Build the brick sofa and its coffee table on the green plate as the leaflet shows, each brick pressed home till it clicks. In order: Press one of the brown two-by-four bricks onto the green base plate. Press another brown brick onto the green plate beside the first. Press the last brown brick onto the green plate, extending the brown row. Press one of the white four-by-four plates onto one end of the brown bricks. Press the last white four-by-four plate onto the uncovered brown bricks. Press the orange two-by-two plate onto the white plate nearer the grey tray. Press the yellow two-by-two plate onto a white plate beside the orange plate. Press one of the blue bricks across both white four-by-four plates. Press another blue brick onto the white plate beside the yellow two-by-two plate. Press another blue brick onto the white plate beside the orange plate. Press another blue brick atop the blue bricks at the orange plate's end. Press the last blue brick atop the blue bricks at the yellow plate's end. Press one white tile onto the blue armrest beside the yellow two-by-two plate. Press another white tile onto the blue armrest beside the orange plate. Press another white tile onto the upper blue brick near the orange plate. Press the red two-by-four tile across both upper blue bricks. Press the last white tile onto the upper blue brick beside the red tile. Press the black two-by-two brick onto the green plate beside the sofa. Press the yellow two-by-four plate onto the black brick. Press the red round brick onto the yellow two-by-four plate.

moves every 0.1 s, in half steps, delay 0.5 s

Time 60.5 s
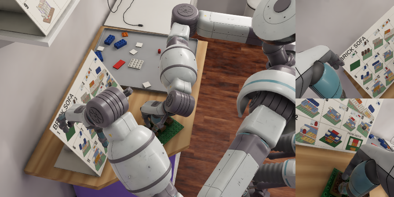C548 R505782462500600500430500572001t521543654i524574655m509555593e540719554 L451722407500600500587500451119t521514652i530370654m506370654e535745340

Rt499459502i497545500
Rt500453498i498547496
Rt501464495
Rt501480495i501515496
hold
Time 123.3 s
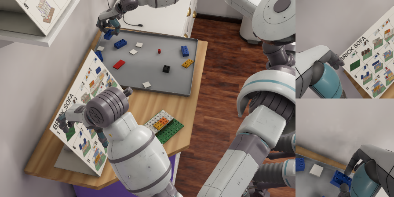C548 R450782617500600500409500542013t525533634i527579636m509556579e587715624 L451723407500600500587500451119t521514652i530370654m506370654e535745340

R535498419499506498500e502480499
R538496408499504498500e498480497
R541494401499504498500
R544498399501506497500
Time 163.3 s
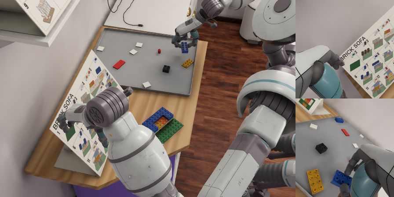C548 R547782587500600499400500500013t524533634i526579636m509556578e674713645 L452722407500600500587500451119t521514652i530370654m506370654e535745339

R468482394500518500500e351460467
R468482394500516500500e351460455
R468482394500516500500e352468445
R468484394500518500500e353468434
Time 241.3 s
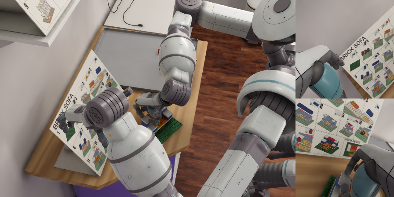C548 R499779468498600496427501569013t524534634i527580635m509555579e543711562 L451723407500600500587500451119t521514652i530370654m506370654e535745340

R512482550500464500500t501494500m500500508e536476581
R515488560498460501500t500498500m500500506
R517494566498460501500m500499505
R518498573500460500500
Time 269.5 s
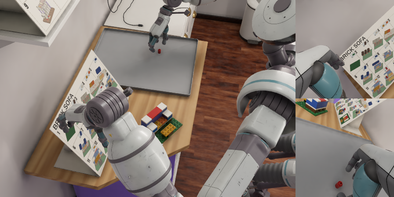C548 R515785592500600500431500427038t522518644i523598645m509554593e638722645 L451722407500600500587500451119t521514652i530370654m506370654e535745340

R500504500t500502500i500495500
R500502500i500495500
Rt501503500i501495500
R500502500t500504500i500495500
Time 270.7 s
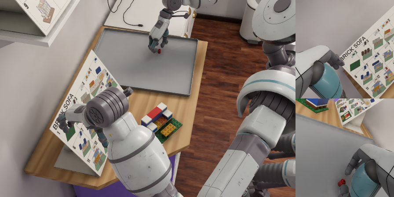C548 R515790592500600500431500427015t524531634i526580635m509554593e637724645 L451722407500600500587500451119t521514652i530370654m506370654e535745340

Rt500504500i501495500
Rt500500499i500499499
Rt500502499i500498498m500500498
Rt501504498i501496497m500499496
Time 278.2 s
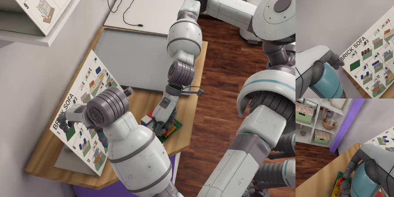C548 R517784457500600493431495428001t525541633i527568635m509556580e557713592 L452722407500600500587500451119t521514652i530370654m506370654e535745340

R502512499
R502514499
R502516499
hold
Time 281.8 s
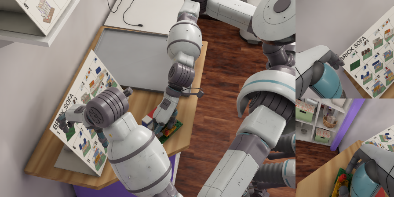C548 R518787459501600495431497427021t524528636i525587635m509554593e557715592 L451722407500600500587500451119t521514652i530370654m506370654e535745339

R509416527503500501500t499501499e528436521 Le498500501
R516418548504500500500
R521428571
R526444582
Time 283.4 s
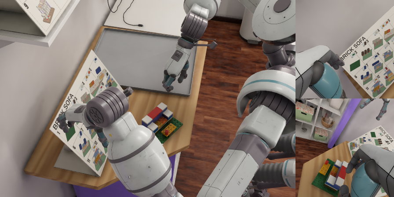C548 R528751490500600500431499427020t524530633i525587635m509554593e585691617 L451722407500600500587500451119t521514652i530370654m506370654e535745340

hold
hold
hold
hold
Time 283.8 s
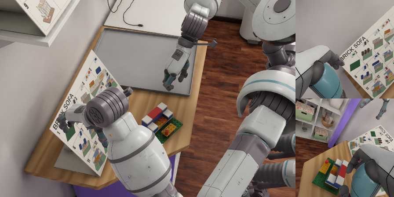C548 R529751491500600500431500428020t524530633i525587635m509554593e586692618 L451722407500600500587500451119t521514652i530370654m506370654e535745340

hold
hold
hold
hold
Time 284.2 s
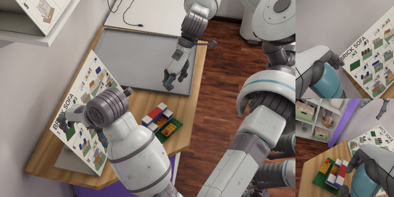C548 R529751491500600500431500428020t524530633i525587635m509554593e586692618 L451722407500600500587500451119t521514652i530370654m506370654e535745340

hold
hold
hold
hold
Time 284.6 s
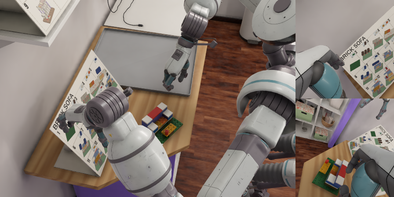C548 R529751491500600500431500428020t524530633i525587635m509554593e586692618 L451722407500600500587500451119t521514652i530370654m506370654e535745340

done
